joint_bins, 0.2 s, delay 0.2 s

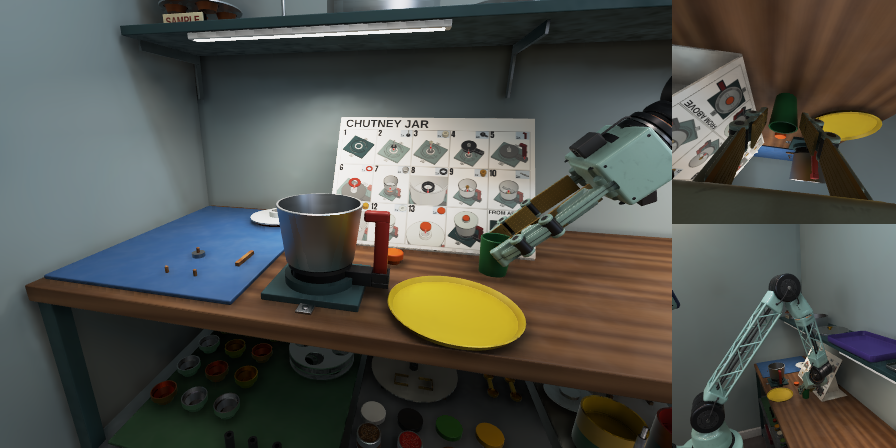R joints 65 34 129 76 46 25, 497 -439 58, 64 26 -72, -37 93 -1, 66. Torso joints 31. Camera 416 180 266, 55 -77 -30, -81 -58 1

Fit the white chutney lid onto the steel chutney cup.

116 115 129 123 115 136 83 128
